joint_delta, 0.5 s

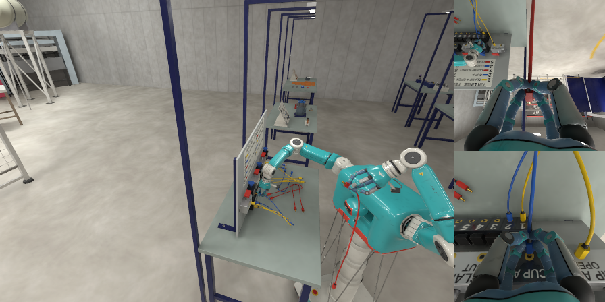R joints 87 70 -92 91 92 -71 25, 531 -373 209, 15 -8 -99, 96 26 13, 12, tips 0 -9 123, 8 0 123, 0 17 123, -16 0 123. L joints 121 71 -47 97 109 -100 -6, 376 196 681, 60 -32 -73, -12 87 -48, 11, tips 0 8 120, 9 0 122, 0 -17 123, -16 0 123. Torso joints 481. Base. Camera 965 784 1230, -14 -86 -48, -98 18 -2

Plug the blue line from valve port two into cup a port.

R496483503453511494468488t500528477i463500465m500463469r537500468 L500499500499500500499489t500476480i463500463m500540464r540500465 B500500500
